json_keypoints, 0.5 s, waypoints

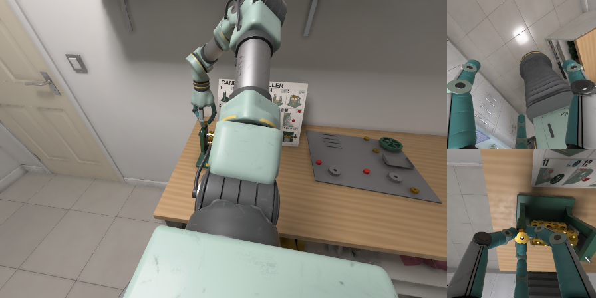R 230 -693 163, 0 1 -100, -90 45 0, 18, tips 0 -16 146, 16 8 146, -14 9 146. L 452 11 433, 0 0 -100, 0 -100 0, 142, tips 0 82 147, 71 -41 147, -71 -41 147. Base. Head -80 42. Camera 39 -86 581, 13 -73 -67, -98 -18 0
{"right": {"points": [230.1, -693.4, 282.9, 247.2, -701.2, 162.9, 213.3, -684.3, 162.9], "thumb": [0.0, -16.4, 145.5], "index": [16.1, 7.9, 146.4], "middle": [-13.9, 9.1, 145.7]}, "left": {"points": [452.3, 10.3, 552.8, 452.1, -70.5, 432.6, 452.1, 91.6, 432.9], "thumb": [0.0, 82.0, 146.6], "index": [71.1, -41.0, 146.5], "middle": [-71.1, -41.0, 146.5]}, "base": [0.0, 0.0, 0.000], "head": [-1.394, 0.734]}

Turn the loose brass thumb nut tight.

{"right": {"points": [230.0, -694.1, 284.1, 233.7, -704.9, 164.1, 226.1, -682.8, 164.2], "thumb": [0.0, 1.2, 136.5], "index": [-9.5, -6.6, 129.6], "middle": [8.3, -2.6, 131.7]}, "left": {"points": [452.5, 10.4, 552.7, 452.2, -70.4, 432.6, 452.2, 91.7, 432.9]}, "base": [-0.1, 0.0, 0.000], "head": [-1.392, 0.734]}
